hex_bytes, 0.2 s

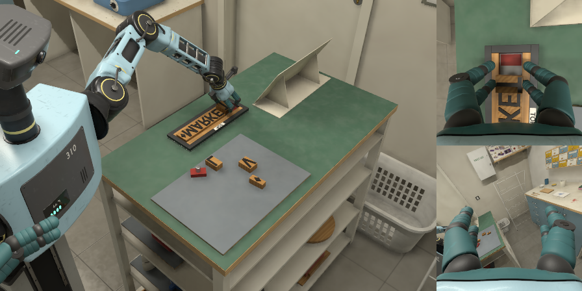R -192 481 305, 89 10 45, 39 34 -85, 112, tips 19 -66 131, 19 66 131, -19 66 131, -19 -66 131. L 28 980 1362, 22 88 42, 73 13 -67, 44, tips 18 30 131, 19 -30 131, -19 -31 131, -19 31 131. Base. Camera 1032, 0 66 75, 100 0 0

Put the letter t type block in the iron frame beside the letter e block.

8008008008008008000008008008008008008008008008008008008007F381F8048008008009A2800800800800800800800800800800800800800800800
